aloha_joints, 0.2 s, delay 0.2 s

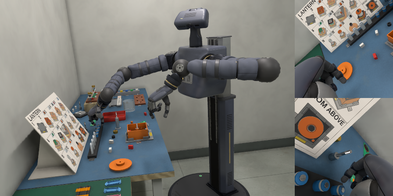R joints 80 22 -93 77 46 -102 88, 613 -193 39, -22 -26 -94, 77 -64 0, 18, tips 15 24 124, 16 70 125, 6 44 74, -10 40 66, -21 39 59. L joints 128 82 -120 127 85 -58 23, 451 291 191, 0 0 -100, -91 42 0, 22, tips 15 -21 124, 15 -74 126, 6 -43 74, -10 -40 66, -21 -39 59. Torso joints 636. Base. Camera 904 1241 555, -38 -89 -26, -91 41 -9
[2.228, 1.435, -2.095, 2.221, 1.482, -1.013, 0.393, 0.23, 0.015, -0.021, 0.124, 0.015, -0.074, 0.126, 0.006, -0.043, 0.074, -0.010, -0.040, 0.066, -0.021, -0.039, 0.059, 1.390, 0.379, -1.626, 1.341, 0.808, -1.781, 1.537, 0.19, 0.015, 0.024, 0.124, 0.016, 0.070, 0.125, 0.006, 0.044, 0.074, -0.010, 0.040, 0.066, -0.021, 0.039, 0.059, 0.636, 0.000, 0.000, 0.000]

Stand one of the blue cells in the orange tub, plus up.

[2.228, 1.434, -2.095, 2.221, 1.481, -1.013, 0.394, 0.23, 0.015, -0.021, 0.124, 0.015, -0.073, 0.126, 0.006, -0.043, 0.074, -0.010, -0.041, 0.066, -0.021, -0.039, 0.059, 1.387, 0.381, -1.627, 1.344, 0.807, -1.781, 1.539, 0.00, 0.015, 0.036, 0.124, 0.016, 0.058, 0.125, 0.006, 0.044, 0.074, -0.010, 0.040, 0.067, -0.022, 0.039, 0.059, 0.636, 0.000, 0.000, 0.000]
